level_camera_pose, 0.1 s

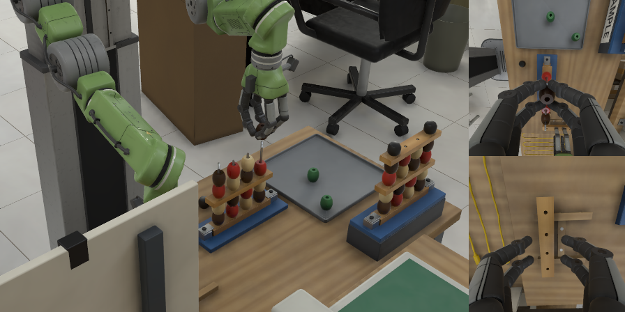R -106 967 1009, 0 100 0, 74 0 67, 45, tips 18 -30 147, 18 31 146, -18 31 146, -18 -31 146. L 78 804 1274, 0 100 0, 68 0 -73, 1, tips 19 8 146, 18 -9 146, -18 -8 146, -18 8 146. Base. Camera 1019, 1 57 82, 100 -3 0
R473742502500600500574500567045t500500500i500500500m500500500r500500500 L520701568500600500568500427001t500500500i500500500m500500500r500500500 B500500500

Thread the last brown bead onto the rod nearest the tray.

R473742502500600500574500567046 L520701569500600500568500427000m500501500
